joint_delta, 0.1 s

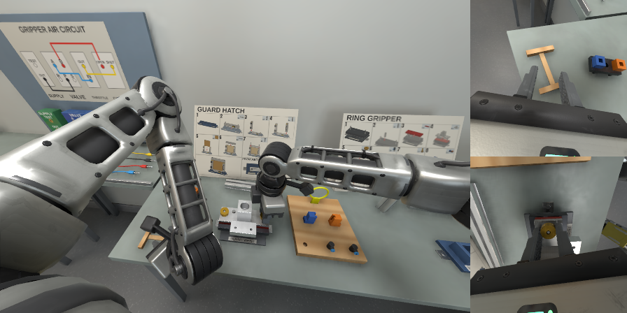R joints 87 5 -100 89 87 -79 -31, 393 53 78, 0 0 -100, -90 -44 0, 24. L joints 98 17 -145 140 -108 98 -156, 233 284 66, 17 75 -64, 97 -23 0, 38. Torso joints 409. Base. Head 22 38. Camera 120 33 495, 73 30 -61, 38 -92 0

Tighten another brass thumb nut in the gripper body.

R500502500503499500510518 L500500500500501500500500 B500500500
